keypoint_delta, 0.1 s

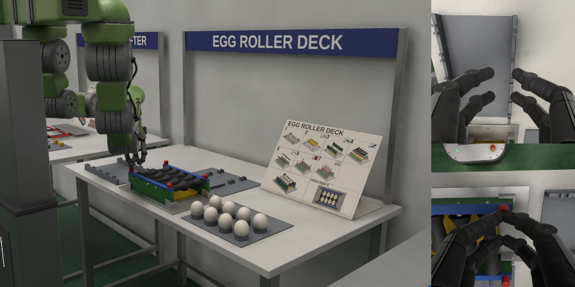R -311 471 1688, 0 100 0, -66 0 75, 0, tips 19 -5 147, 18 5 147, -18 5 146, -18 -6 146. L -418 446 1984, 0 100 0, 76 0 65, 22, tips 18 18 147, 18 -19 147, -18 -19 147, -18 19 146. Base. Camera 1434, 0 23 97, 100 0 0

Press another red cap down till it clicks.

R500510500500500500500501500t500512494i500481491m500485492r500515493 L500500500496500497503500503t500500500i500500500m500500500r500500500 B500500500
